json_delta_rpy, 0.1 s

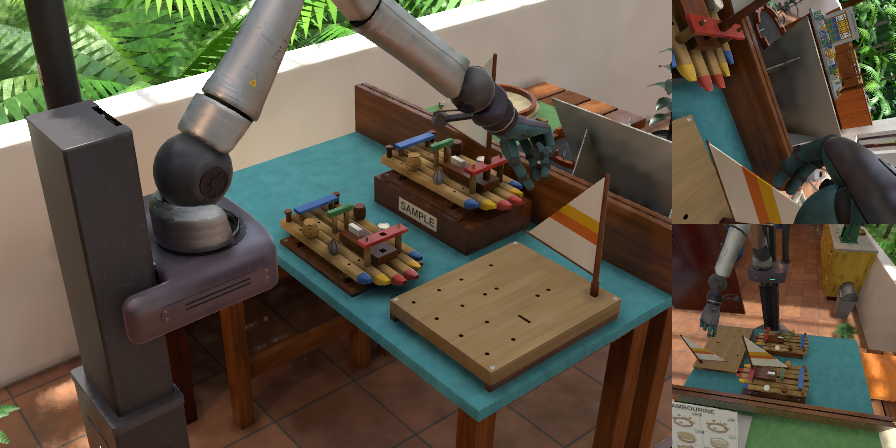R 675 -129 272, 13 -44 -89, 95 31 -1, 34, tips 15 22 124, 24 71 125, 6 72 125, -10 40 66, -21 39 60. Base. Camera -421 -1022 986, 51 70 -50, 80 -60 -3

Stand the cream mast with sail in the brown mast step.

{"arm": {"position": {"x": 9.7, "y": -12.5, "z": 7.9}, "rotation": {"roll": -1.5, "pitch": -0.4, "yaw": -3.8}, "grip": 0.35}}
